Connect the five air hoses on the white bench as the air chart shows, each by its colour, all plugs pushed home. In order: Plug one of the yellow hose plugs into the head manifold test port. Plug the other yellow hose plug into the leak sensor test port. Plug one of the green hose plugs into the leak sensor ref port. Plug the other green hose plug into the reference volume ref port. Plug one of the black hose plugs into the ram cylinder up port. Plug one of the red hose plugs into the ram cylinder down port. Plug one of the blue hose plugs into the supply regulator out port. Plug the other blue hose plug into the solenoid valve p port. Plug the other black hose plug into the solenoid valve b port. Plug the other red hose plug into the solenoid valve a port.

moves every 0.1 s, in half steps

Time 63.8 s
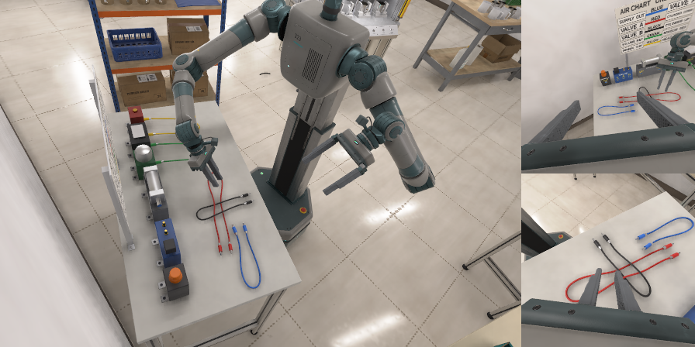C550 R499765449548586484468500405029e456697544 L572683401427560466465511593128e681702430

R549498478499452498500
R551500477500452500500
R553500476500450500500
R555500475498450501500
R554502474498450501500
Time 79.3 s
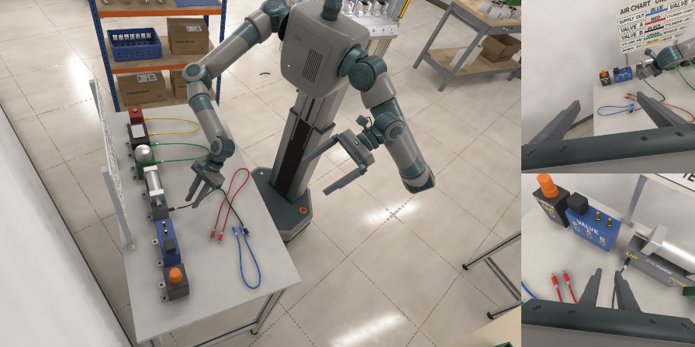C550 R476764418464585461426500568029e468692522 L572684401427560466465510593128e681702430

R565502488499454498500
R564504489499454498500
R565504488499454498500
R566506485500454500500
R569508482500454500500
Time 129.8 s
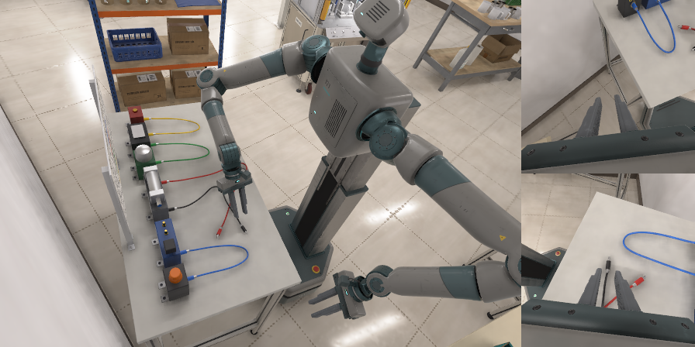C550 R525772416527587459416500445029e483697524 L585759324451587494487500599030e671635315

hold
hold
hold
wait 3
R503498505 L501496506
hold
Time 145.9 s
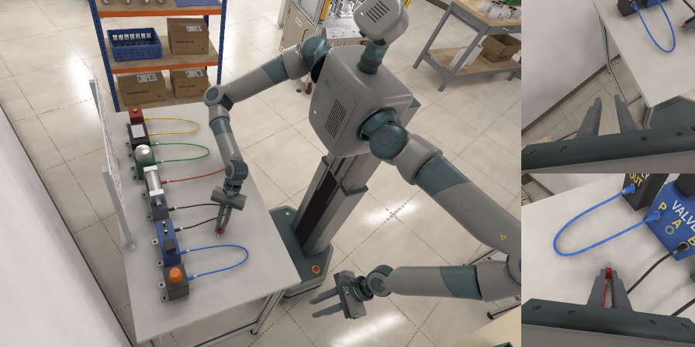C550 R505784403485586452404500529012e491710516 L585759324452587494487500599030e671634315

R493422499500530500500
R489422496500540500500e500498473
R483428493498546501500e503500461
R473442486498548501500
R467454483500548500500
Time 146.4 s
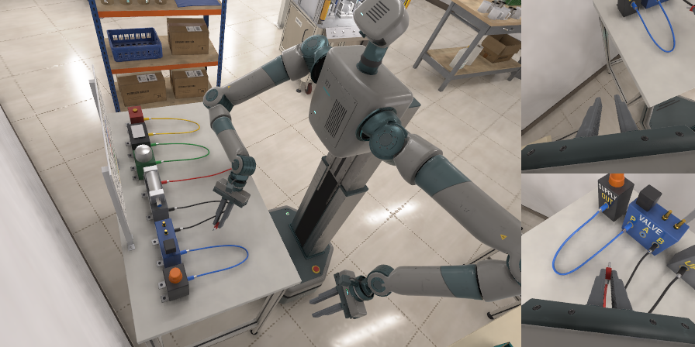C550 R502771402474586456414500552012e491709511 L585758324451587494487500599030e671634315

R459468480500548500500
R455478477500548500500
R453488476501548502500
R449494474501548502500
R447504473499546503500
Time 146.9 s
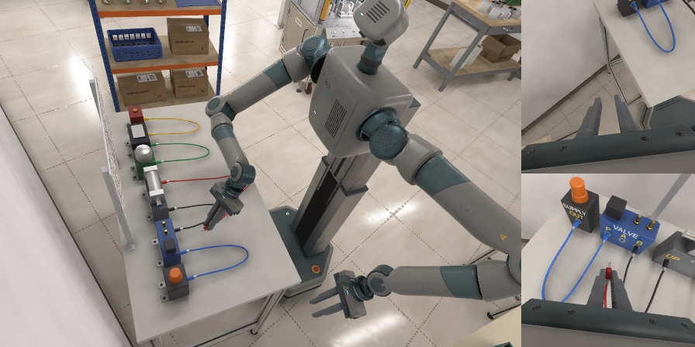C550 R492767396460586469439500579012e495711500 L585758324452587494487500599030e671634315

R445512474498546501500e517494434
R446526475499542503500e509482436
R449536478501538502500e502472437
R460544482500526500500e498472450
R470542488e494474465
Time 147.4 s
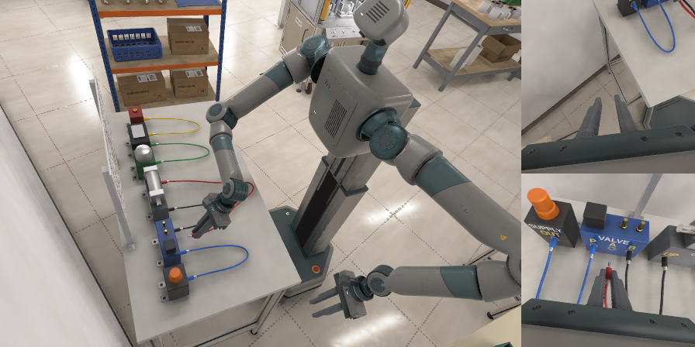C550 R482774391453586481461499592012e497709488 L585758324452587494487500599030e671634315

R482530495e493480481
hold
R498504501
hold
hold
hold
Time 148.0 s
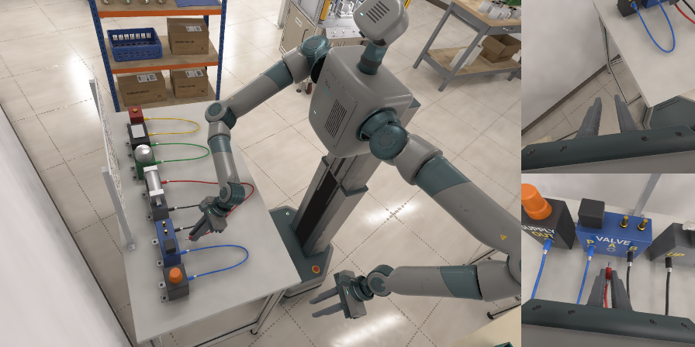C550 R480777390453586481462500593012e496706486 L585758324451587494487500599030e671634315

hold
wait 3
R487498495
R471498490
R462498485498500501500
R463498487
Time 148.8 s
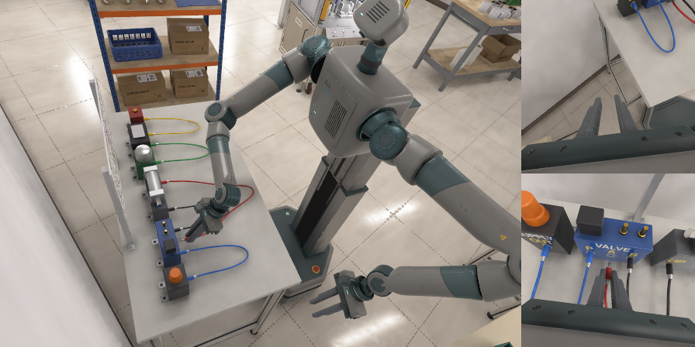C550 R476777388453586481462500593012e495705485 L585758324451587494487500599030e671634315

R469498491
R477496494
R480496496499500503500
R485496496
hold
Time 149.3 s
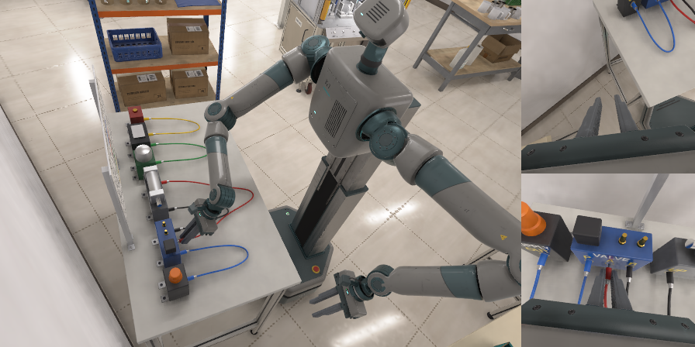C550 R472777387453586480462500593012e495704483 L585758324451587494487500599030e671634315

hold
hold
R485496496
R477496494499500503500
R471494492
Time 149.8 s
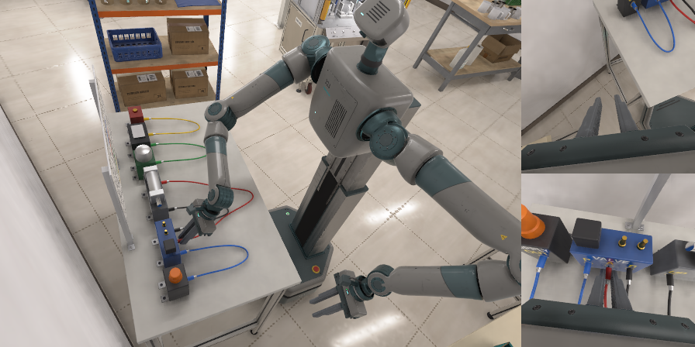C550 R470777386453586481462500593012e495704483 L586758324451587494487500599030e671634315

R471494492498500505500
R472494494
hold
R480494496
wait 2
R490496498497500504500
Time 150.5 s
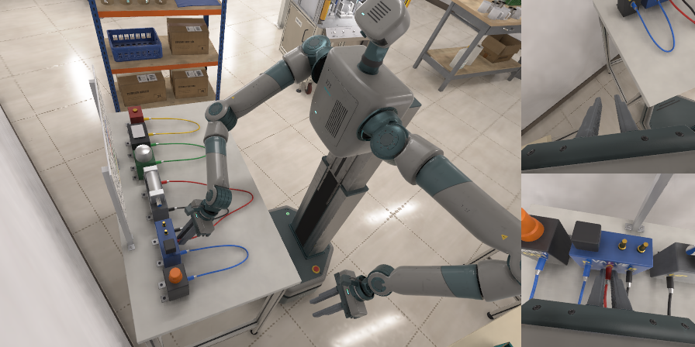C550 R469777386453586481462500592012e495703482 L586758324451587494487500599030e671634315

R498498501498500501500
R504498503
R506498504
hold
hold
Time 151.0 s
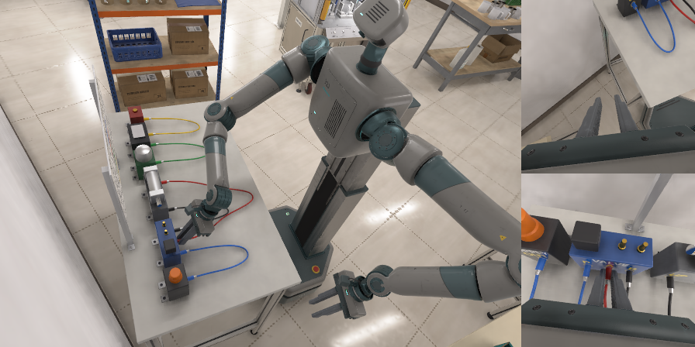C550 R469777386453586481462500593012e495703482 L585759324452587494487500599030e671634315

hold
R506498504500500500517
hold
hold
hold
